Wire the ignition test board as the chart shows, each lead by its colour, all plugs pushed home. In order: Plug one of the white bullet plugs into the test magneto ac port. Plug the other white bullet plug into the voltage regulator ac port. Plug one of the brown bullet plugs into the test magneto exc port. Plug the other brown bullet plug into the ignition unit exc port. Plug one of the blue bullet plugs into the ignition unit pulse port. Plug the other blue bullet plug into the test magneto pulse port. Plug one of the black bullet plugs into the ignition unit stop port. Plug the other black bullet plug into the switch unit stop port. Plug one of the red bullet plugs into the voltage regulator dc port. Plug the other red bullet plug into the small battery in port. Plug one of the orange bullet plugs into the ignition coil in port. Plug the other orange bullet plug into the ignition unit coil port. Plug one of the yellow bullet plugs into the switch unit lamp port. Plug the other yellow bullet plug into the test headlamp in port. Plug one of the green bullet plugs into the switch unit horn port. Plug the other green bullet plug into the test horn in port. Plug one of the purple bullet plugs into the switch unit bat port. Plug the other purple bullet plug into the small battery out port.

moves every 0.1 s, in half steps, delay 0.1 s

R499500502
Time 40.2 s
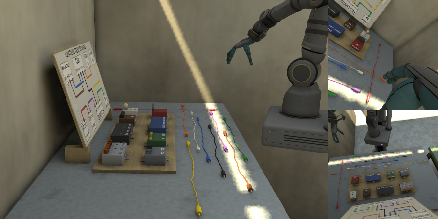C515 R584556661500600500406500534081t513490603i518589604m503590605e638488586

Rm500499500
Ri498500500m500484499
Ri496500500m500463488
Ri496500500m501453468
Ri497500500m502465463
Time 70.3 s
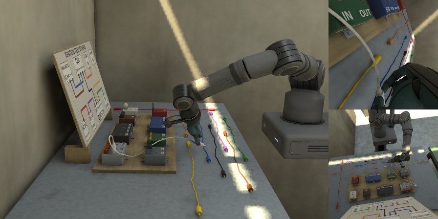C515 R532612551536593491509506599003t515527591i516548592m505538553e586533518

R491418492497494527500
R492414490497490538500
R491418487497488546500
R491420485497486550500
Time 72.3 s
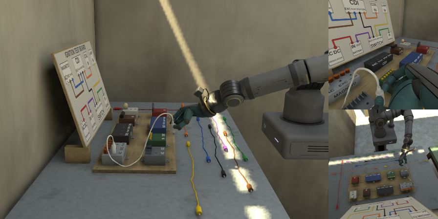C515 R507591527431568476468500595003t515527591i516548592m505538553e623535505

R488532497498498506500
R494516498
R497506501
hold
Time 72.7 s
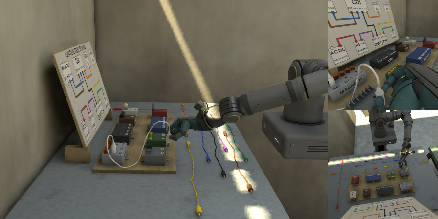C515 R504598525426563474466499594003t515527591i516548592m505538553e622543503

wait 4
R498498503
hold
hold
hold
R481502493
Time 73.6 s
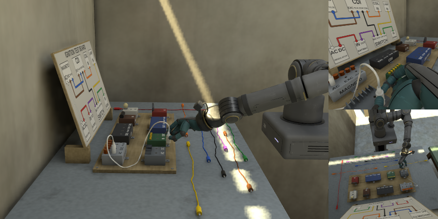C515 R504598525427563474466499594003t515527591i516548592m505538553e621542503

R462504481499500502500
R446510473
R443514471
R456516479
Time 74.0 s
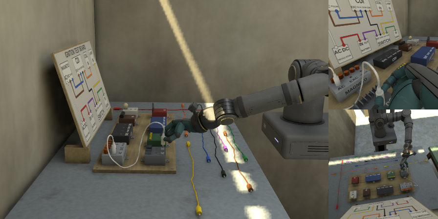C515 R499599523426562474466499594003t515527591i516548592m505538553e618545503

R473518487
R487516494
R494514498
R498510499
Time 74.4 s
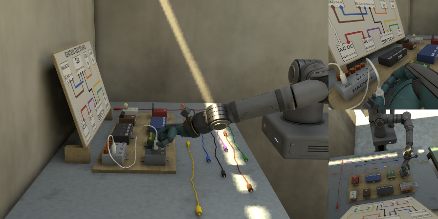C515 R495601520426562474466499594003t515527591i516548592m505538553e614549503

R499508502
hold
hold
hold
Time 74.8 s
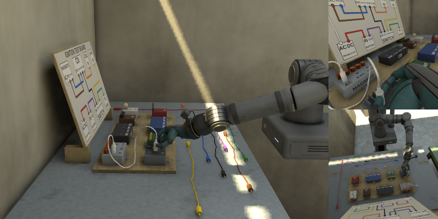C515 R495602520426562474466499594003t515527591i516548592m505538553e614550503

Rt501518490i503483487
R499504502t502523486i505479483
Rt502523485i505479482
R499506502t502524484i505477481
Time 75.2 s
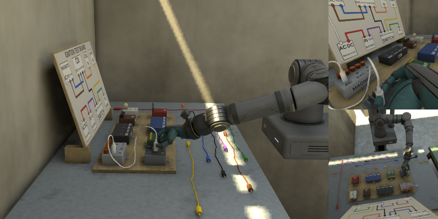C515 R495602520426562474466499594003t515527591i516548592m505538553e614550503

R499508502t503525483
R499510502i505479482
R498510503
R498512503
